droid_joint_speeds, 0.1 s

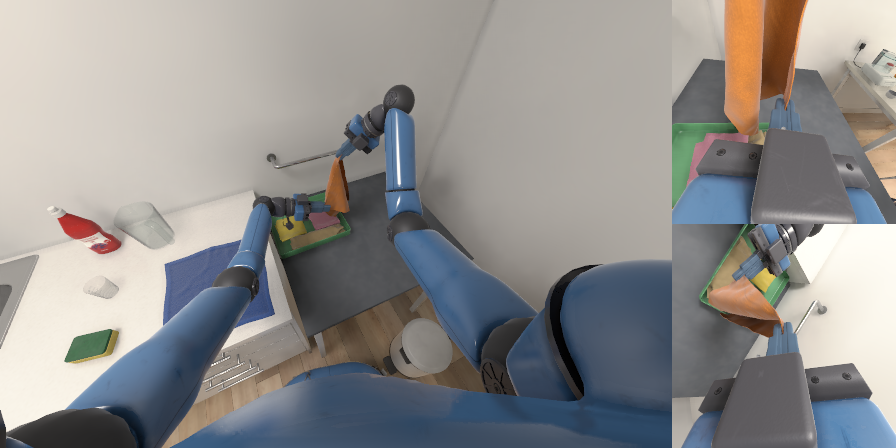R joints 5 53 81 41 -112 -141, 703 -136 1207, 26 58 -77, 25 73 64, 2. L joints -8 42 43 77 -78 -92, 667 -78 1006, 5 -97 -25, -100 -5 0, 2. Torso joints 711. Base. Head -10 52. Camera 104 -13 1630, 60 -11 -79, -17 -98 0

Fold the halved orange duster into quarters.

[0.08, -0.12, 0.20, 0.04, 0.01, 0.27, 0.99, -0.01, -0.28, 0.78, -0.42, 0.00, 0.42, 1.00, 0.000, 0.000, 0.000, 0.00, 0.00, 0.00]
